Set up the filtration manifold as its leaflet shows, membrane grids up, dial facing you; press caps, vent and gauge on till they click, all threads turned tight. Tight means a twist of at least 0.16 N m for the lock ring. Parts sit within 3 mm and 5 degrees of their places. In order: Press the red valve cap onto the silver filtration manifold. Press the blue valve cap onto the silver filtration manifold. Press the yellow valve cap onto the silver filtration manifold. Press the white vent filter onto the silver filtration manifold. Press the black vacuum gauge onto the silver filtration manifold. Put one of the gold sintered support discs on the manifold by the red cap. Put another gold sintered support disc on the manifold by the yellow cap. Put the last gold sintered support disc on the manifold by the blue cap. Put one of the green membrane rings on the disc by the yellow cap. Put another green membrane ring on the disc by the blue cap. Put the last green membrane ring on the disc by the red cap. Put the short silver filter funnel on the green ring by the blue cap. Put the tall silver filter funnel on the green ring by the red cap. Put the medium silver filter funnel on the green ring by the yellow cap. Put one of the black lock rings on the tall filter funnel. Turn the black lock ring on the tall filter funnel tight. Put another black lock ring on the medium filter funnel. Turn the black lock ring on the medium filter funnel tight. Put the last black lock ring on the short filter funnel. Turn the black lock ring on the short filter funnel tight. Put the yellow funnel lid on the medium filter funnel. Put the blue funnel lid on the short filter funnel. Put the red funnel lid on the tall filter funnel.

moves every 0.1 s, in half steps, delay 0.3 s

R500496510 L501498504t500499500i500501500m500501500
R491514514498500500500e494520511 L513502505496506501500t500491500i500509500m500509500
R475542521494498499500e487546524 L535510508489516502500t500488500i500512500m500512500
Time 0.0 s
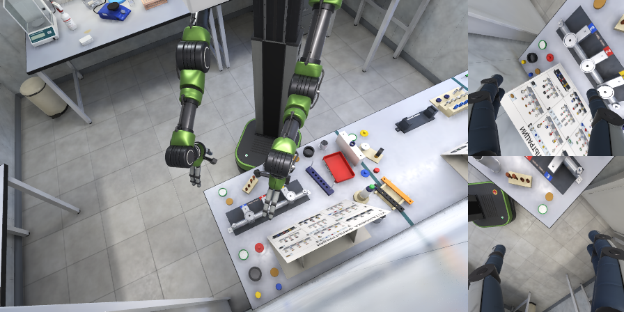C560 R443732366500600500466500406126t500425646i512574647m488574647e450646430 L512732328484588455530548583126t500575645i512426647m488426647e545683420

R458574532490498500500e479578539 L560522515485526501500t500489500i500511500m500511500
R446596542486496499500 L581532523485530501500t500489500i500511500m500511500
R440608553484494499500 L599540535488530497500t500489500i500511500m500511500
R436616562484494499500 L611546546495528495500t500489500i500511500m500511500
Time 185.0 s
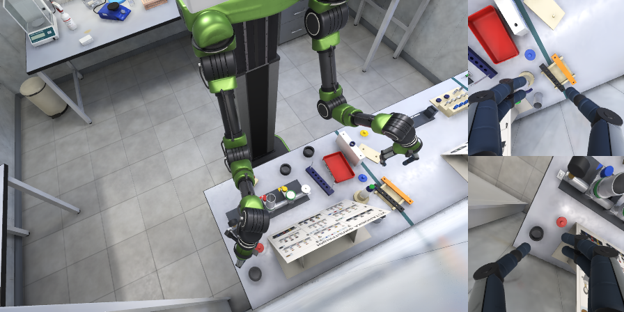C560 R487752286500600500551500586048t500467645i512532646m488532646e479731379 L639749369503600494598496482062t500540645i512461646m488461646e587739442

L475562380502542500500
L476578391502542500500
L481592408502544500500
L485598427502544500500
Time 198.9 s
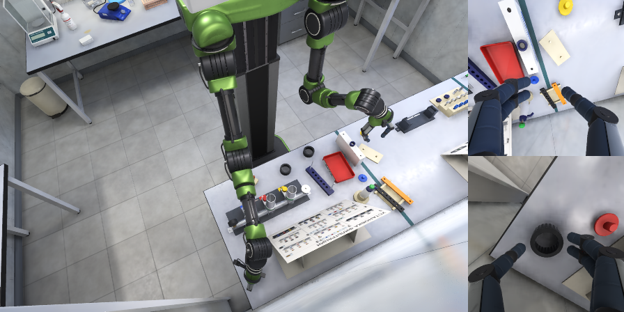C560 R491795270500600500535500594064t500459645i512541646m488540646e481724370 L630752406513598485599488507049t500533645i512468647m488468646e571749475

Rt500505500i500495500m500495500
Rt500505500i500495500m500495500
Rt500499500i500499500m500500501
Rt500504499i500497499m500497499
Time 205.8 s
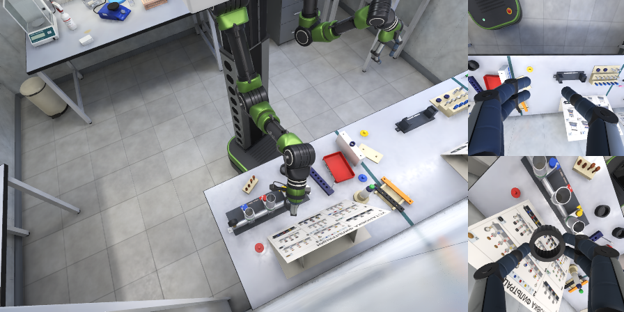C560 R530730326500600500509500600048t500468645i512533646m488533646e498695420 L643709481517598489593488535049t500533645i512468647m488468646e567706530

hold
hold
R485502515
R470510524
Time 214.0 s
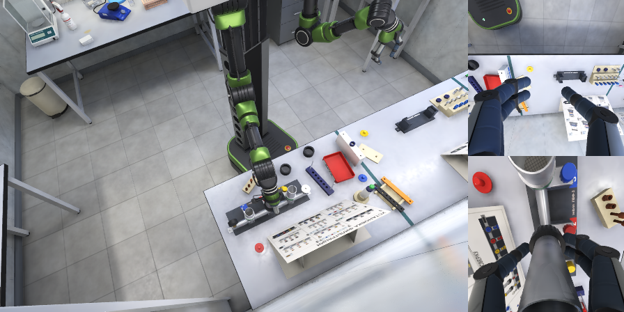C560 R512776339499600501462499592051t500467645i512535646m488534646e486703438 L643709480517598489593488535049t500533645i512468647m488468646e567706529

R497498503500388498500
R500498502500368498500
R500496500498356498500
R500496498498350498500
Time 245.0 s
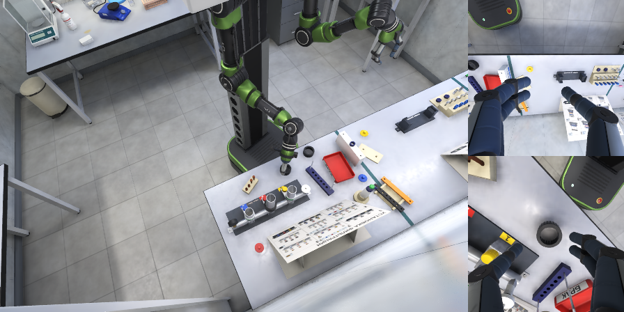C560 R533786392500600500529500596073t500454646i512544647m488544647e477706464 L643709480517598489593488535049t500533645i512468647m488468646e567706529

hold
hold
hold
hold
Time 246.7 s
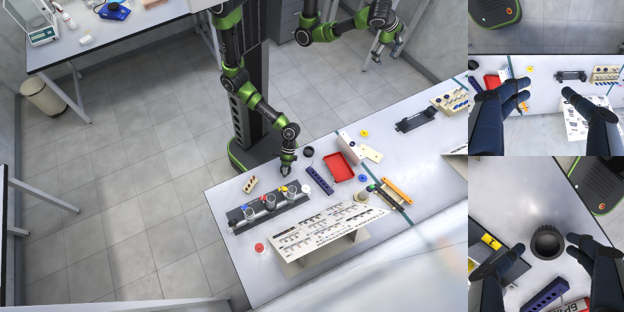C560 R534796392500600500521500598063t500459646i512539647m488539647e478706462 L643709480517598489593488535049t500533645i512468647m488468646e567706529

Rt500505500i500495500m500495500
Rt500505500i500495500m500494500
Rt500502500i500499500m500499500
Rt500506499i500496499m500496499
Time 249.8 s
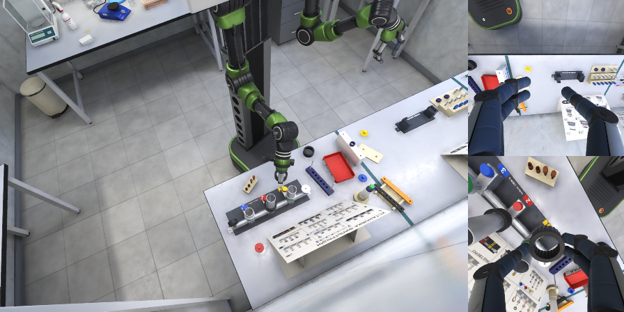C560 R526757368501600501515499599048t500467645i512532647m488532647e485706460 L647708482518598489593487536049t500533645i512468647m488468646e571706531

B508524503
hold
hold
hold
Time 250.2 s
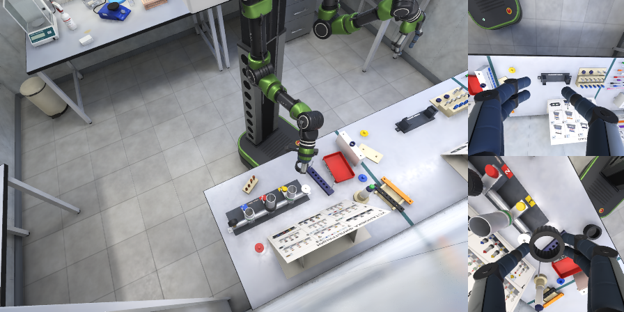C560 R550756378499600500513500599048t500467645i512532647m488532647e504706468 L670710494516598489592489537049t500533645i512468647m488468646e588706540

hold
hold
hold
hold
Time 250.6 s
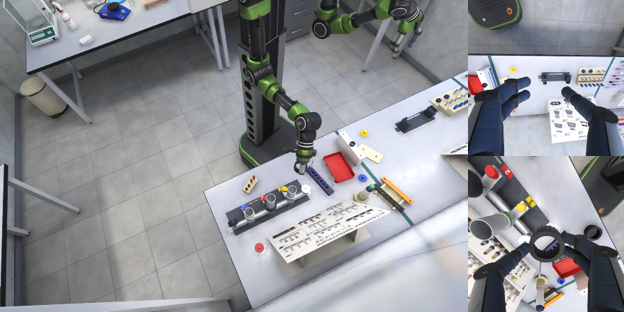C560 R546757376501600501513499599048t500467645i512532647m488532647e506706469 L665708492518598490592487537049t500533645i512468647m488468646e590706541

hold
hold
hold
hold
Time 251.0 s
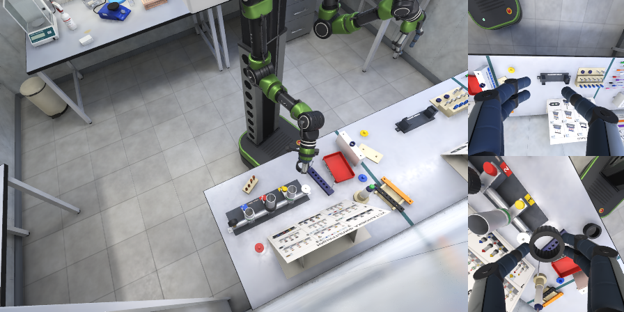C560 R549756377500600500513500599048t500467645i512532647m488532647e506706468 L669709494517598489592488537049t500533645i512468647m488468646e590706541

hold
hold
R495490487
R482482468500498500500
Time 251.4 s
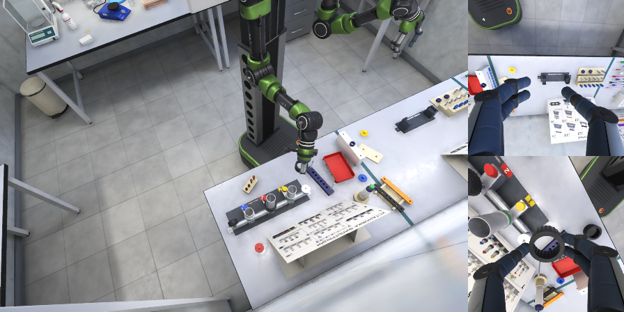C560 R548757377500600500513500599048t500467645i512532647m488532647e506706468 L667708493517598489592488537049t500533645i512468647m488468646e590706541

R468470440
R458464417500496500500
R451460404
R450462399498496500500
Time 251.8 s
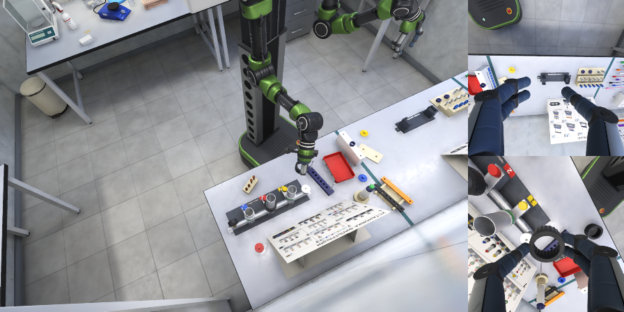C560 R547755374500600500513500599048t500467645i512532647m488532647e507706467 L668709493517598489592488537049t500533645i512468647m488468646e590706541

R454474408498496500500
R461492424498496500500
R472508449498496500500
R482518470
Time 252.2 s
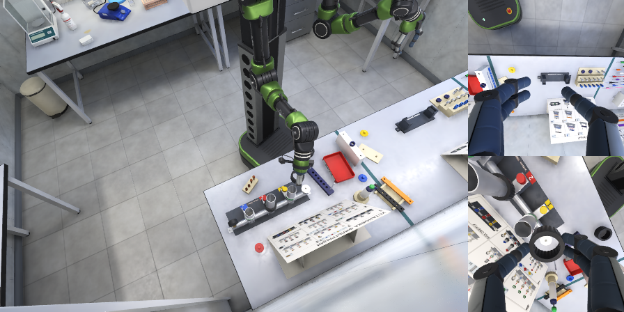C560 R540750360501600500511499599048t500467645i512532647m488532647e510705458 L667709493517598489592488537049t500533645i512468647m488468646e590706541

R492516488
R497510497
hold
R500500502
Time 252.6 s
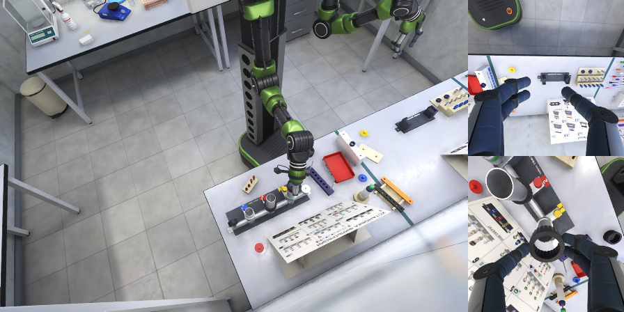C560 R536751351501600500509500600048t500467645i512532647m488532647e511704451 L667709493517598489592488537049t500533645i512468647m488468646e590706541

hold
hold
R498510500502500500500
R496522499504500501500
R496540499
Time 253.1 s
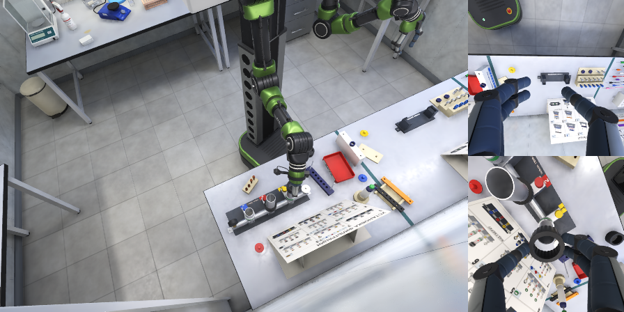C560 R536752351501600500509500600048t500467645i512532647m488532647e511704451 L667709493517598489592488537049t500533645i512468647m488468646e590706541

R498552500
R498552502
R500546502
R500546502
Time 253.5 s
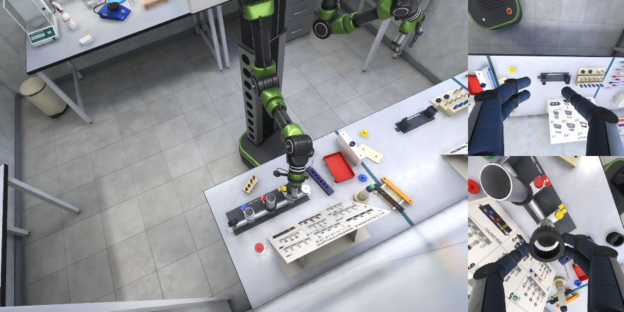C560 R535756350500600501509499600048t500467645i512532647m488532647e511704450 L667709493517598489592488537049t500533645i512468647m488468646e590706541

R500554502
R499560504
R499562504
R498552502
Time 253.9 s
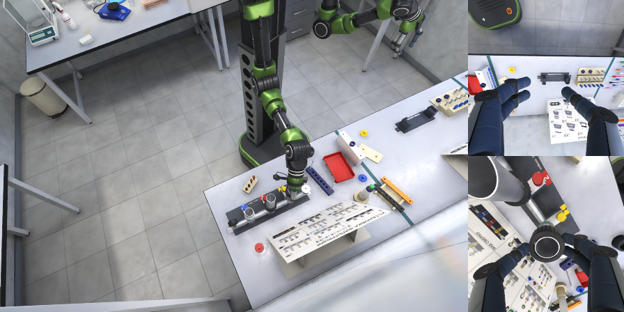C560 R535764350500600502509498600048t500467645i512532647m488532647e511703450 L667709493517598489592488537049t500533645i512468647m488468646e590706541

R498538502
R498524502
R500514502
R500508502
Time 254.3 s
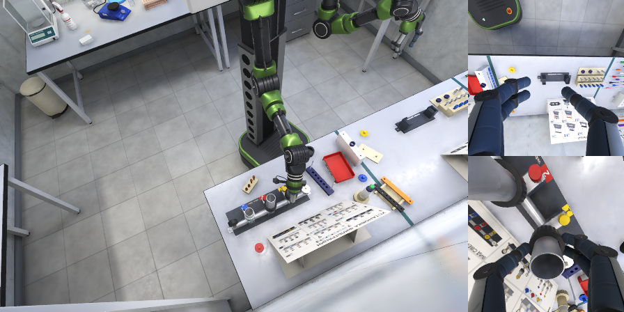C560 R535773350500600502509498600048t500467645i512532647m488532647e511703449 L667709493517598489592488537049t500533645i512468647m488468646e590706541

hold
hold
hold
R500502502500524500500
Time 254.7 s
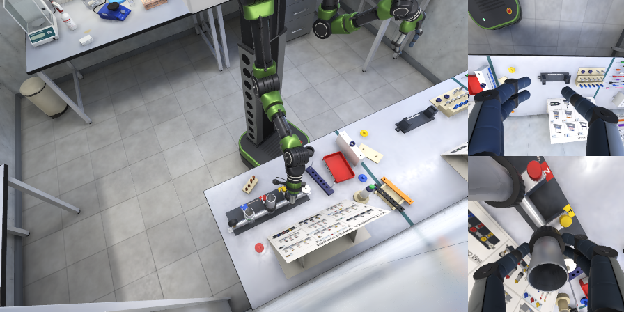C560 R535775350500600501509499600048t500467645i512532647m488532647e512703448 L667709493517598489592488537049t500533645i512468647m488468646e590706541

R500502502500552500500
R500502502500590500500
R500502502500618500500
R500502502500638502500
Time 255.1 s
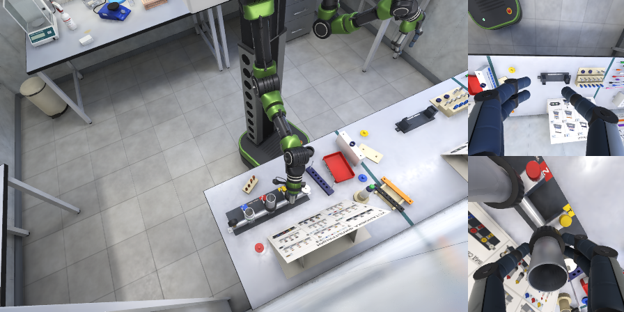C560 R535775350501600501514498599048t500467645i512532647m488532647e512703448 L667709493517598489592488537049t500533645i512468647m488468646e590706541

R500502500500648502500
R500502500500650502500
R500500500500652502500
R500500498499652504500
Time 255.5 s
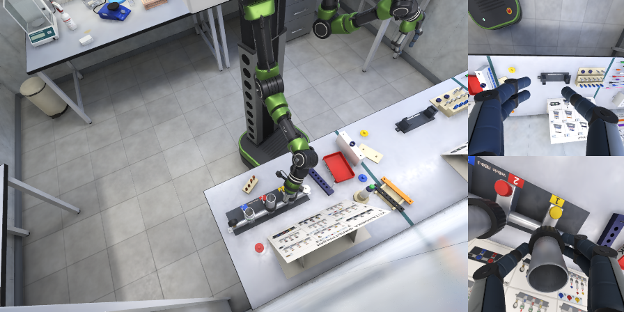C560 R535776351502600502567497574048t500467645i512532647m488532647e515701443 L667709493517598489592488537049t500533645i512468647m488468646e590706541

R500500498501652504500
R498500498502652502500
R498500498502652502500
R498500498502652500500
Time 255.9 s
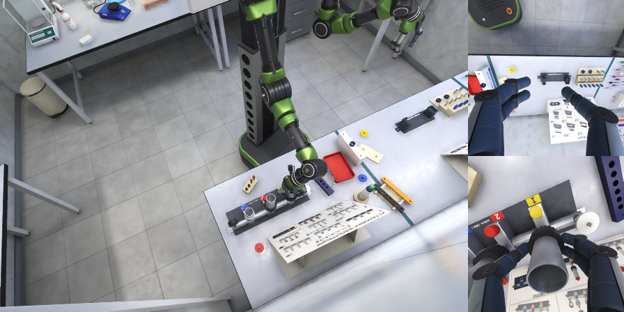C560 R536776351502600499600498504048t500466645i512531646m488531647e521696430 L667709493517598489592488537049t500533645i512468647m488468646e590706541

R498500498502652500500
R497500497502652500500
R496500499502652500500t500515498i500492498m500491498
R496500499502652500500
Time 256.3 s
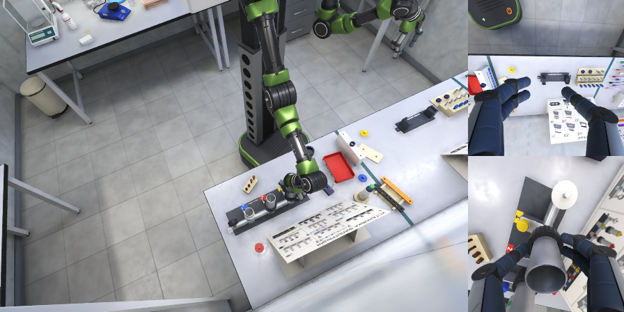C560 R536776351501600498572498431048t500465645i512530646m488530647e523687416 L668709494517598489592488537049t500533645i512468647m488468646e590706541

R496500499500652500500
R496500499500652498500
R498500502500652498500
R498500502500652498500
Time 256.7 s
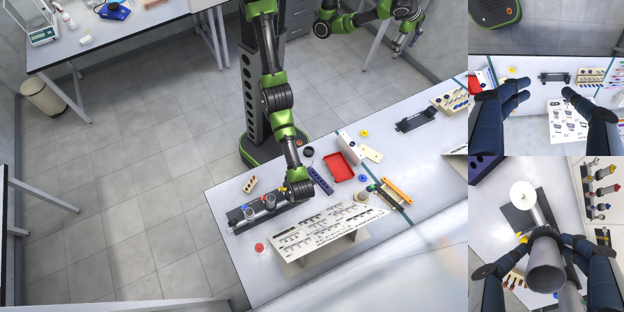C560 R536776350499600498501498400048t500464645i512529646m488530646e520683410 L668709493517598489592488537049t500533645i512468647m488468646e590706541

R498500502500654498500
R498500502498654498500
R498500502498654500500
R498500502498652500500
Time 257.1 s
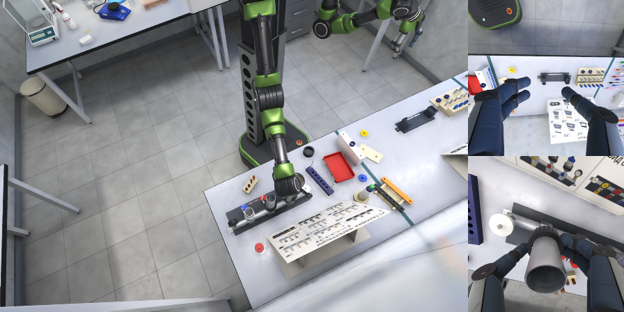C560 R535776350498600499429498430048t500465645i512529646m488530646e513689417 L667709493517598489592488537049t500533645i512468647m488468646e590706541

R498500500498652500500
R498500500498652500500
R498500502496650499500
R498500502496644499500
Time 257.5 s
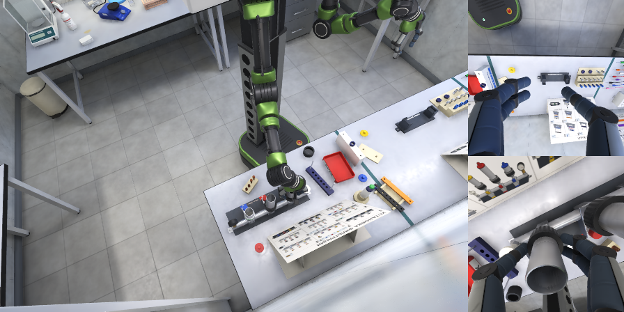C560 R535776350497600501400497503048t500465645i512530646m488530646e509698432 L668709493517598489592488537049t500533645i512468647m488468646e590706541

R500500500496636499500
R500500500496608499500
R500500498496568499500
R500500500496534499500
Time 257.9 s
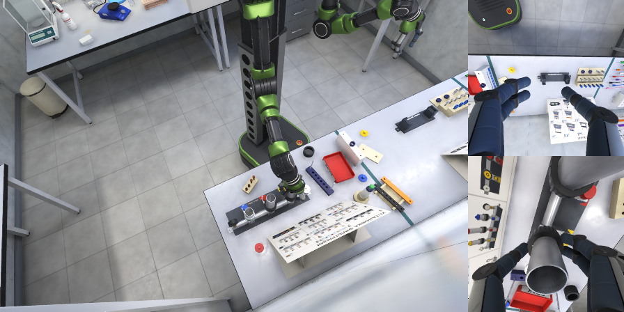C560 R535776351498600503431497572048t500465645i512530646m488531647e509702444 L668709493517598489592488537049t500533645i512468647m488468646e590706541

hold
R498500500
Ri500489498m500488497
Rt500512498
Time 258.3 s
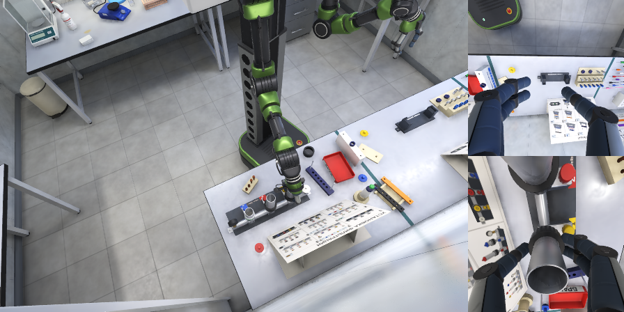C560 R535776350500600502463498593048t500467645i512531646m488532647e510703449 L667709493517598489592488537049t500533645i512468647m488468646e590706541

Rt500506499i500495499m500494499
Rt500499500i500501500m500500501
R498500500500498500500t500498500i500502500m500502500
Rt500497500i500503500m500503500
R498500502500484500500t500496500i500503500m500503500
R500500502500462500500t500495500i500505500m500505500
R500498502500428500500m500504500
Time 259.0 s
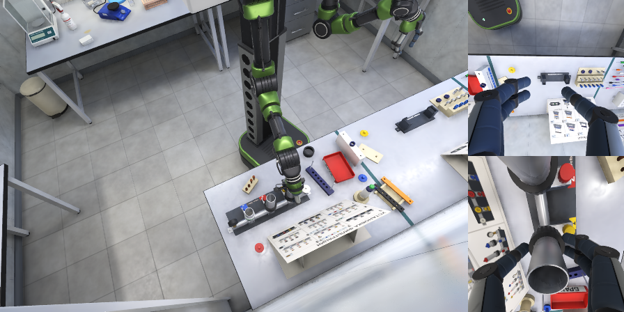C560 R535776350500600501464499593052t500465645i512534646m488534647e510703449 L667709493517598489592488537049t500533645i512468647m488468646e590706541

R500498502500398500500
R500498502500374500500m500501500
R500498500500360498500
R500498498500352498500
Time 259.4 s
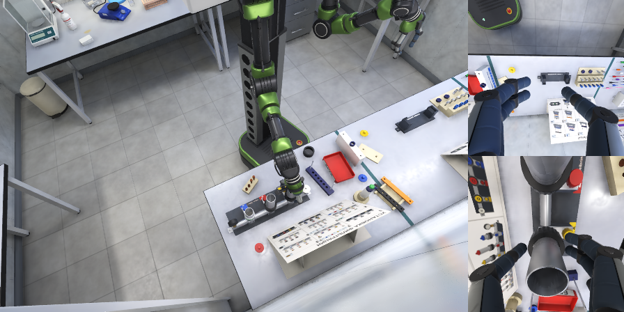C560 R535776350499600502444498583061t500460645i512538646m488538647e510703448 L667709493517598489592488537049t500533645i512468647m488468646e590706541

R500496498501350496500
R502496498501348496500
R502496500501350496500
R502496500500350498500
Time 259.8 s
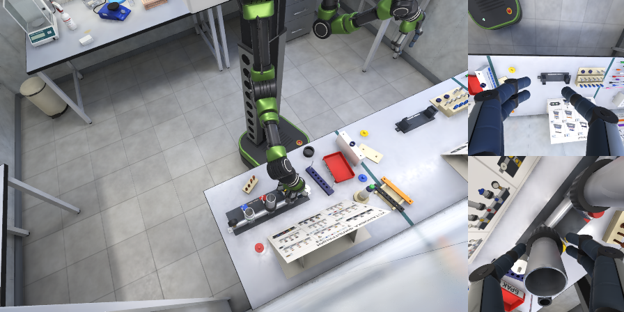C560 R535777350497600501403497525062t500460645i512539646m488539647e509701439 L667709493517598489592488537049t500533645i512468647m488468646e590706541

R502496502500350498500
R502496502502350498500
R501496504502350498500
R501496504502350498500
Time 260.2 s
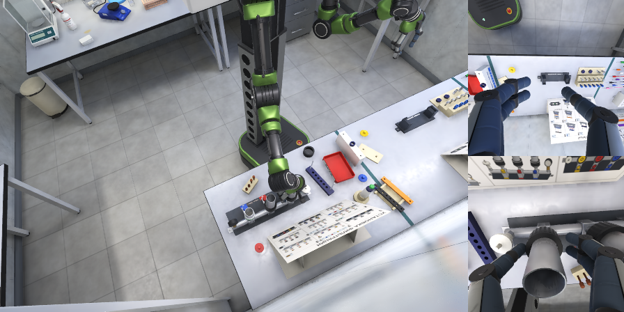C560 R535777350498600499415497447062t500460645i512539646m488539647e510694425 L667709493517598489592488537049t500533645i512468647m488468646e590706541

R501496504502350500500
R501494504502350500500
R501494504502350500500
R501496506502350500500
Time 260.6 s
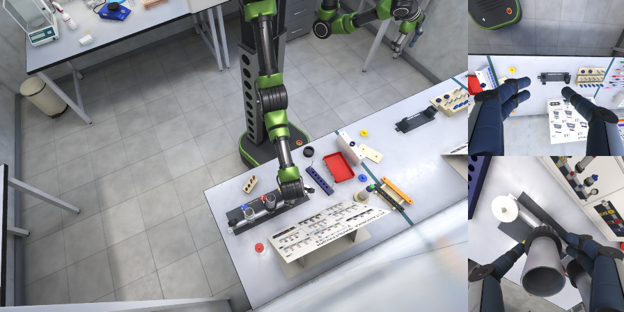C560 R535777350499600498479498402062t500459645i512539646m488539647e516686412 L667709493517598489592488537049t500533645i512468647m488468646e590706541

R501496506502350502500
R499498506502350502500
R499498506500350502500
R497498505500350502500
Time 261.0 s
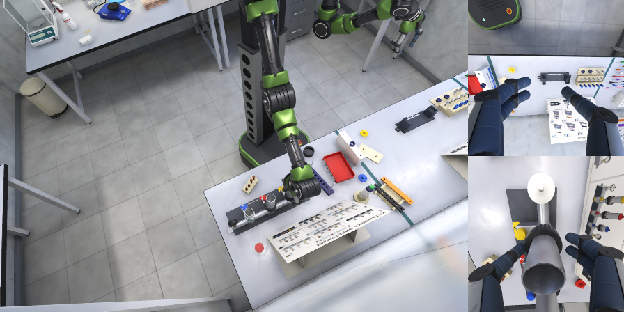C560 R535776350501600498555498417062t500460645i512539646m488539647e522683411 L667709493517598489592488537049t500533645i512468647m488468646e590706541

R497496505500348502500
R497496503500372502500
R497496503499416504500
hold
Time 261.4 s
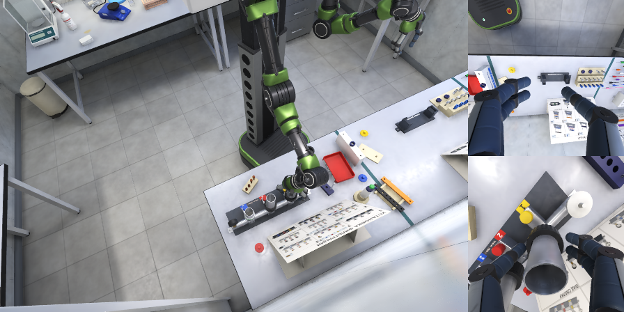C560 R536776350502600500598498482062t500460645i512539646m488539647e523691422 L667709493517598489592488537049t500533645i512468647m488468646e590706541

hold
hold
hold
hold
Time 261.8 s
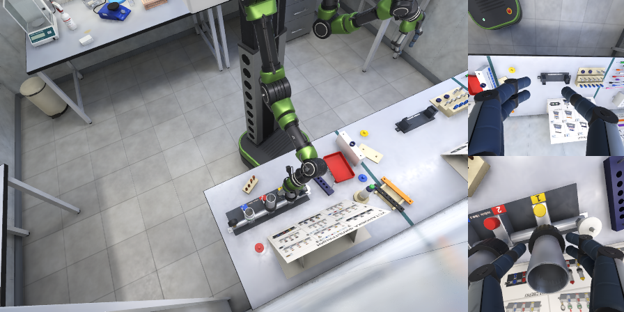C560 R535776350501600500596499527062t500460645i512539646m488539647e520696432 L667709493517598489592488537049t500533645i512468647m488468646e590706541

hold
hold
R499498506
hold
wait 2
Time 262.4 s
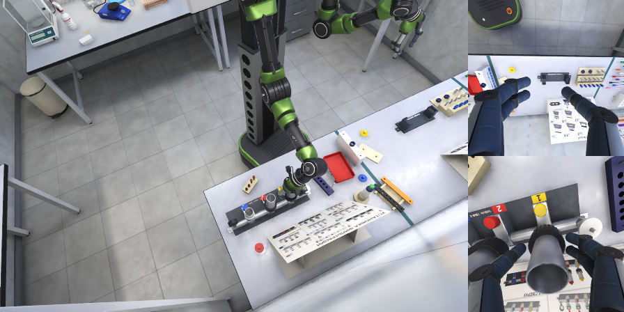C560 R535776350501600500596499528062t500460645i512539646m488539647e520697432 L667709493517598489592488537049t500533645i512468647m488468646e590706541

hold
Rt500505500i500495500m500495500
hold
Rt500505500m500495500
Rt500505500i500495500m500495500
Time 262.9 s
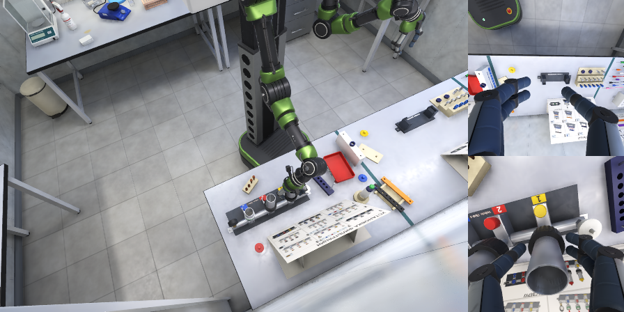C560 R535776351501600500596499528062t500460645i512539646m488539647e520697433 L667709493517598489592488537049t500533645i512468647m488468646e590706541

Rt500505500i500495500m500495500
R500498502500506498500t500500501i500500501m500499500
R500498502500524500500t500504499i500497500m500496499
R498498502500550500500t500510498i500493499m500493499
R498500502500586500500t500515497i500490498m500490498
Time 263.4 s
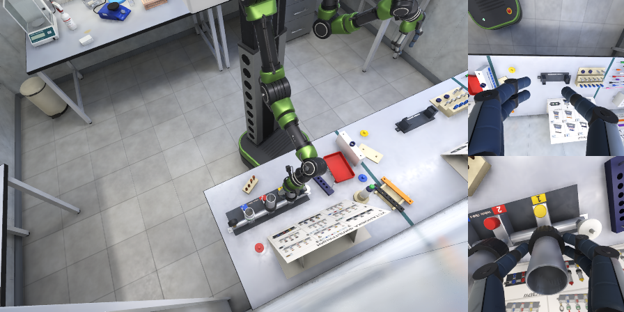C560 R535776351501600500596499528051t500465646i512533646m488533647e520697433 L667709493517598489592488537049t500533645i512468647m488468646e590706541

R500498500500616500500t500513497m500490498
R500498500500636500500t500514497i500489498m500488498
R500498500500644500500
R500498500500648500500m500489498
